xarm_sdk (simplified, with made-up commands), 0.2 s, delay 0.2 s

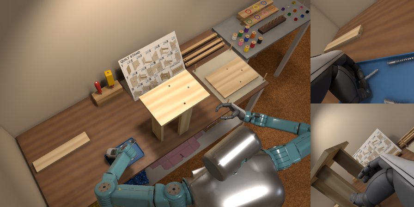R 422 -173 1042, 0 100 4, 100 0 -2, 38, tips 15 20 124, 21 73 125, 4 73 125. L 465 441 821, 0 0 -100, -57 -82 0, 0, tips 18 -37 106, 19 -54 107, 6 -44 67. Base. Camera -157 383 2397, 48 -16 -86, -34 -94 -2
right.set_servo_cartesian([422.3, -172.7, 1042.2, -19.9, -87.4, -70.3])
right.set_gripper_position(338)
right.move_thumb(15.0, 20.2, 123.9)
right.move_index(21.0, 73.4, 125.4)
right.move_middle(3.9, 73.3, 125.0)
left.set_servo_cartesian([465.3, 441.0, 820.8, -179.9, 0.0, -34.8])
left.set_gripper_position(0)
left.move_thumb(17.8, -36.7, 105.6)
left.move_index(19.0, -53.7, 107.0)
left.move_middle(6.4, -43.6, 66.8)
base.move(0.0, 0.0, 0.0)

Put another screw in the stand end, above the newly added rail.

right.set_servo_cartesian([422.2, -172.7, 1042.3, -19.7, -87.4, -70.5])
right.set_gripper_position(339)
right.move_thumb(14.8, 19.6, 124.3)
right.move_index(20.5, 73.5, 125.4)
right.move_middle(4.1, 73.5, 125.2)
left.set_servo_cartesian([465.3, 441.1, 839.8, -179.9, 0.0, -34.8])
left.move_thumb(18.7, -41.5, 103.6)
left.move_index(19.9, -49.2, 105.2)
left.move_middle(6.4, -43.6, 68.7)
base.move(0.2, -0.1, 0.0)
